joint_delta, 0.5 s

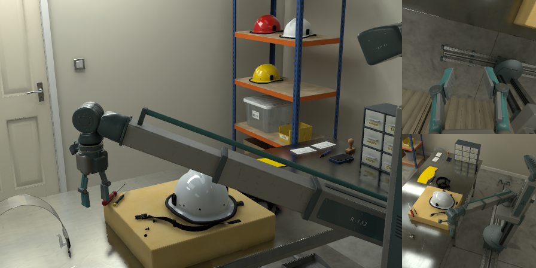R joints -58 111 234 234 0 -111 43, 506 735 370, 0 0 -100, 26 -97 0, 48. Torso joints 675. Camera -733 1083 937, 84 -46 -30, -48 -87 -2

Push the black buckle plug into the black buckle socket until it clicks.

R597478488488501520148500
